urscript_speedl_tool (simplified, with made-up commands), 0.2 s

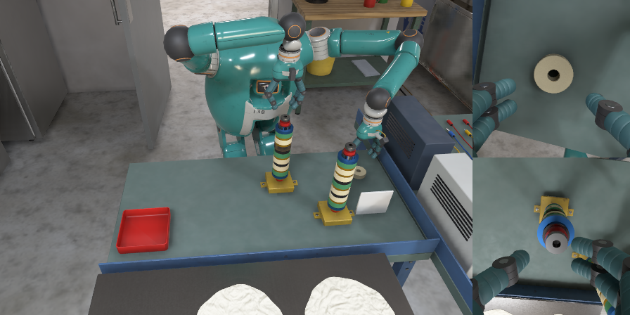R 142 577 948, -1 100 0, 97 1 23, 40, tips 0 -30 145, 12 27 146, -12 27 146. L 448 829 1005, 0 100 0, -94 0 -35, 68, tips 0 43 145, 12 -42 147, -12 -42 147. Base. Camera 913, 0 64 77, 100 1 0

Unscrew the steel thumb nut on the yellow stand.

right: speedl(in_tool([-0.002, 0.004, 0.009, 0.00, 0.00, -0.10]), a=5)
right: rq_move(170)
right: set_thumb([0.000, 0.000, 0.000])
right: set_index([0.000, 0.000, 0.000])
right: set_middle([0.000, 0.000, 0.000])
left: speedl(in_tool([0.000, 0.000, 0.000, 0.00, 0.00, 0.00]), a=5)
left: rq_move(118)
left: set_thumb([0.000, 0.000, 0.000])
left: set_index([0.000, 0.000, 0.000])
left: set_middle([0.000, 0.000, 0.000])
set_base([0.000, 0.000, 0.00])
